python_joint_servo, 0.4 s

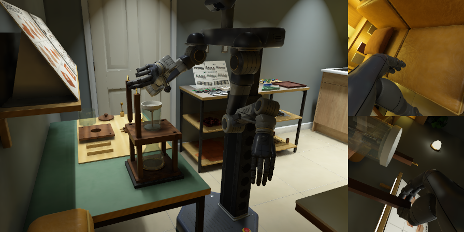R joints 4 57 -63 101 1 -57 -30, 558 119 360, 97 -4 -24, 6 100 8, 13, tips 14 30 125, 24 57 126, 6 59 125, -10 43 56, -22 42 51. L joints 84 -6 -8 123 17 -84 -27, 223 482 86, 0 0 -100, -70 -72 0, 96, tips 15 12 123, 21 -106 124, 4 -106 125, -13 -107 122, -28 -104 102. Torso joints 615. Base. Camera 810 1046 547, -41 -86 -32, -90 43 0
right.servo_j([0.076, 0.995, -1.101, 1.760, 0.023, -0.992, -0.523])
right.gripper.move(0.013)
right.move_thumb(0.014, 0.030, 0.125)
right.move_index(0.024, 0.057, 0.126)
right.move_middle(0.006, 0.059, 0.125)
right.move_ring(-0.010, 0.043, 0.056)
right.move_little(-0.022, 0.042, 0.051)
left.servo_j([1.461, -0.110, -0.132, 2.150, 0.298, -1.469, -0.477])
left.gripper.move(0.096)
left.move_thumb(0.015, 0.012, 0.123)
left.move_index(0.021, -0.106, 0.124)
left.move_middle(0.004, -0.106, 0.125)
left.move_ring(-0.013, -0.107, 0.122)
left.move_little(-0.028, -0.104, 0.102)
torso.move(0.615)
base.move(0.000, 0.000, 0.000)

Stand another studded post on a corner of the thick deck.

right.servo_j([0.085, 0.951, -1.122, 1.754, -0.021, -0.960, -0.514])
right.gripper.move(0.000)
right.move_thumb(0.018, 0.053, 0.117)
right.move_index(0.021, 0.044, 0.120)
right.move_middle(0.006, 0.051, 0.122)
right.move_ring(-0.010, 0.042, 0.056)
right.move_little(-0.021, 0.042, 0.051)
